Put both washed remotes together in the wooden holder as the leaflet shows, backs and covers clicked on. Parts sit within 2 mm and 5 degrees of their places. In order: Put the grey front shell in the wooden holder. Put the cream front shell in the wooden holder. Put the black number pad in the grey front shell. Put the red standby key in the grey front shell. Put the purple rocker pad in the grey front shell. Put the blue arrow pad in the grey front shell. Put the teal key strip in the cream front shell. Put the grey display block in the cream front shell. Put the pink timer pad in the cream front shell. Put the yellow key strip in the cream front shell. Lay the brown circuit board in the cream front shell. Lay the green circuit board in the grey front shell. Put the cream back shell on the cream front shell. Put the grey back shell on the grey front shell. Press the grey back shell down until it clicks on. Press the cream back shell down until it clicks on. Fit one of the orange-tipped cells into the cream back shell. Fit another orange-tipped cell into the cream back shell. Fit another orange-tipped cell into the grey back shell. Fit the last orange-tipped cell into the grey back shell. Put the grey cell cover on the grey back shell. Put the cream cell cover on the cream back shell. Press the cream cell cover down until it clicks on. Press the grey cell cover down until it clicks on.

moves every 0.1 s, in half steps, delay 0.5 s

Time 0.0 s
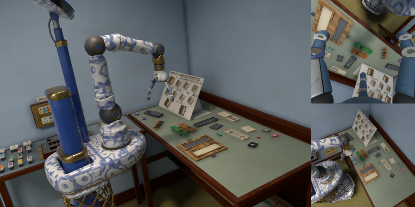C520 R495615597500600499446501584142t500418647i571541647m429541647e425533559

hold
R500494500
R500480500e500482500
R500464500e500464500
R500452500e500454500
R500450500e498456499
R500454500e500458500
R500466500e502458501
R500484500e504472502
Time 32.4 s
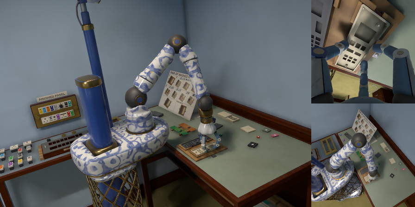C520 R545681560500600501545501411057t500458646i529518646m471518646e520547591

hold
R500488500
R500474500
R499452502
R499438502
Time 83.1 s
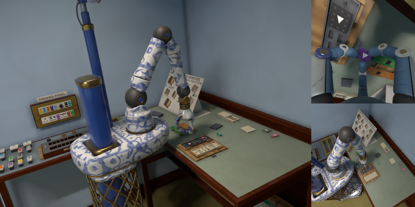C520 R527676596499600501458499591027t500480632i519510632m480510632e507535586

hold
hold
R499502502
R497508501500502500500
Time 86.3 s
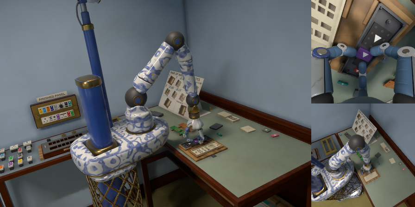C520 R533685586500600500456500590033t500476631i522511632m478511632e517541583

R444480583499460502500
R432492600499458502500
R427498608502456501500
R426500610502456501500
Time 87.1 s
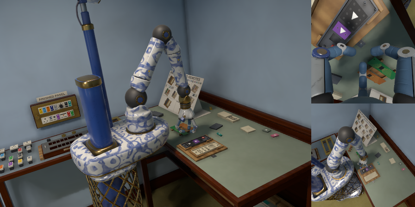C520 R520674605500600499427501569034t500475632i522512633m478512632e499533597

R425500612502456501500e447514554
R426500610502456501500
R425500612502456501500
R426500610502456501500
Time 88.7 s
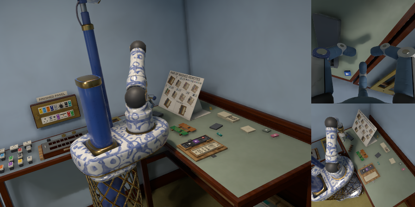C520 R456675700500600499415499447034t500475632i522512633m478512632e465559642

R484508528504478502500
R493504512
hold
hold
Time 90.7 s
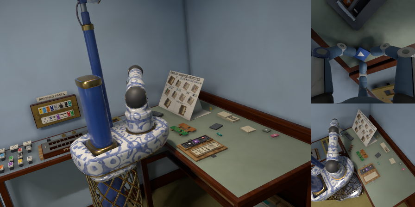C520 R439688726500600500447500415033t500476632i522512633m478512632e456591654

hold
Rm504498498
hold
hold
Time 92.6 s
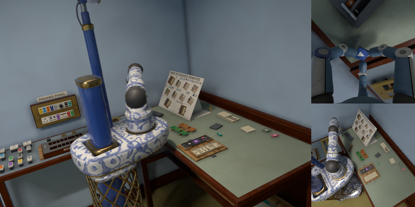C520 R439684726500600500447500415027t500478632i519510632m481511632e456587653

R517468479500534500500
R530464459500548500500e514422478
R550472432500562500500e521402465
R568484411500572500500e526400459
R580494397499576502500e528408453
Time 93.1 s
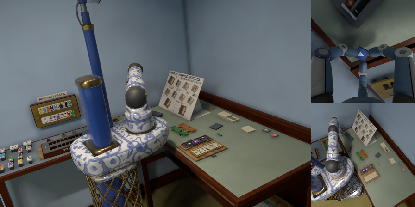C520 R439682725500600500444500417027t500478632i519510632m481511632e456585652

R582498391497578501500
R581500389497578501500
R581500391498578499500
R582500391498578499500
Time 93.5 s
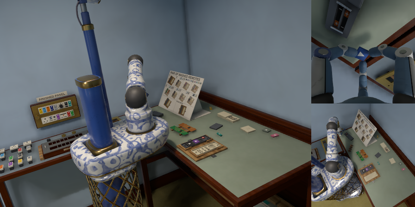C520 R447676715500600501417501444027t500478632i519510632m481511632e461566646

R581500389497578501500
R581500389497578501500
R582500391498578499500
R582500393498576499500
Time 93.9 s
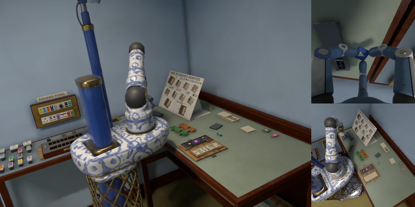C520 R464676692500600501400500498027t500478632i519511632m481511632e466550636

R581500391497576501500e534476465
R581500391497576501500
R580500392498578499500
R580500392498578499500
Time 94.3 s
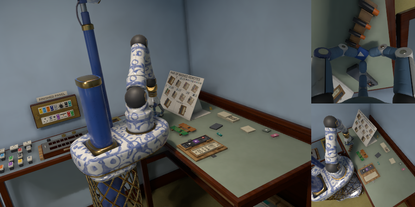C520 R481676669500600501415499552027t500478632i519511632m481511632e472542627

R580500392500576500500t500501500m504497498
R580500392500576500500
R580500392498578499500
R580500392498578499500
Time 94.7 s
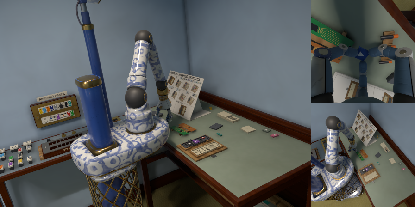C520 R498676646500600500456500590027t500478632i519510632m481511632e481537618

R580500392498576499500
R578504396498576499500e547510461
R572508406498574499500e545514471
R555516426500568500500e543520479
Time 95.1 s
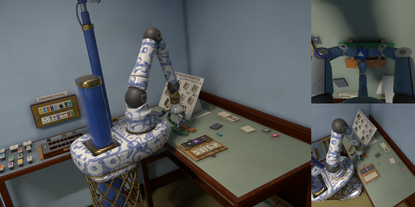C520 R515676623500600501512499599027t500478633i518510632m481510632e494535608

R540520445500560500500e538522486
R525520467498544499500e529520493
R513516484498526499500t500502498i497499499e519514497
R505508493498512499500e509508499
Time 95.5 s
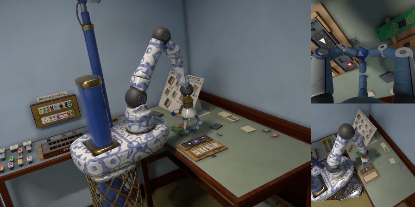C520 R532676601500600500564500577027t500478633i518510632m481510632e505537598

Re502502501
hold
Rt500502499i498499499m503498498
hold
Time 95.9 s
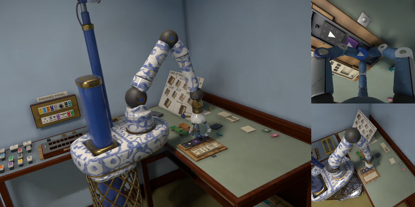C520 R540680591499600500588500548027t500478633i518510632m481510632e511541596

R502504501
R504508502
R504510502i499499499
R503508503
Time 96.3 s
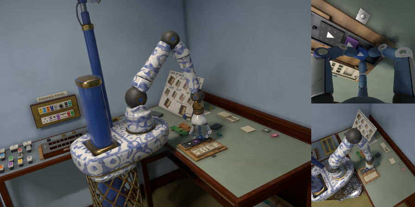C520 R540681590500600500590501545027t500478632i518511632m481510632e512541596

R502506501
R500506500
hold
R501502498
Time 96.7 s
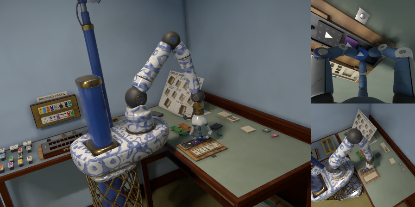C520 R541683590500600499589501545027t500478632i519510632m481510632e513542596

R501502498
R503504499
hold
R500502500t500501500i499499500m501499499
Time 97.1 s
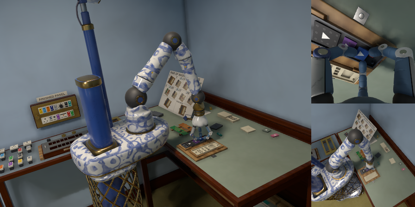C520 R541684591500600500589500545028t500478632i519511632m481510632e514543596

hold
Rt500499500i501500500m499500500
Ri501501500m499501500
Rt500498500i502501500m498501500
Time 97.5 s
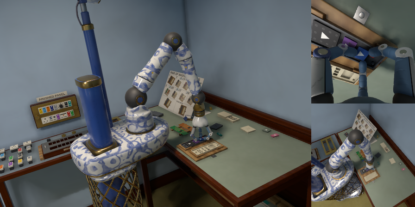C520 R541685590500600500589501545028t500478632i519511632m481510632e515544596

R500500500500498500500t500499500
hold
hold
R500486500i501501500
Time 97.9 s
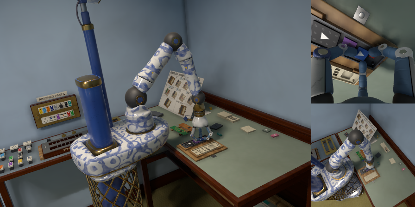C520 R541685590500600500589500545028t500477632i519510632m481510632e515544595

R503470503t500503500i498499500m502500500
R515458511500502500500t500502500i498500500m501500500
R535454519502504501500t500503499i496498498m503499499
R570466536502504501500t500503500i497499500m503499500e486508540
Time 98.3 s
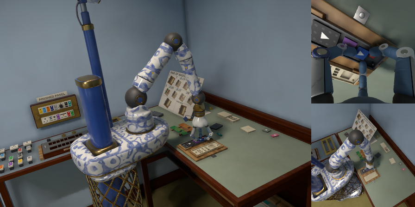C520 R541685590500600500589500546031t500476632i520511632m479511632e515544595

R597482549501506498500t500501499i498499499m502499499
R604498557499506497500t500500501i500500501m501500501
R594506550501506498500i499500500m501500500
R568510535t500502500i497498499m503499499
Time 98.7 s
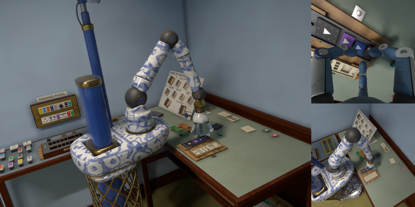C520 R545677592500600500590500544028t500478632i519511632m481511632e509540598

R542510520501502498500t500501500i500499500m500500501
R518506510t500502499i498498499m503498499
R506502502t500500501i501501501m500500501
Ri501501501
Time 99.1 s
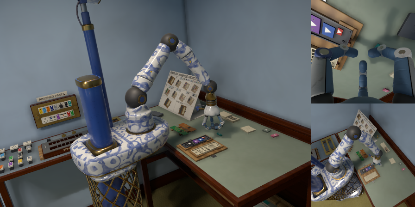C520 R565675603500600500591500541024t500479632i517510632m483510632e513548607

hold
R500502500
R500512500
R500524500
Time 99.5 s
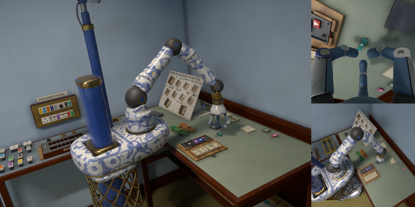C520 R570677606500600500592500540020t500481632i515509631m485509632e515552609

R502540501499500502500m499500500
R504550500
R503544499
R500528500
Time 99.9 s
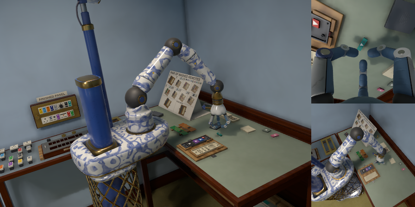C520 R570678606501600500592499540022t500481633i516509632m484509632e516553609

R500512500
hold
hold
Rt500503499i498499500m502499500
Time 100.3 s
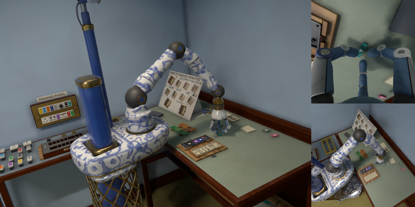C520 R571687606499600500592501540022t500481633i516509632m483509632e520559610

Rt500506499i496498500m504498500
hold
Rt500504500i496498500m504498500
Rt500500499i499499499m501499499
Rt500501498i499498498m501498498
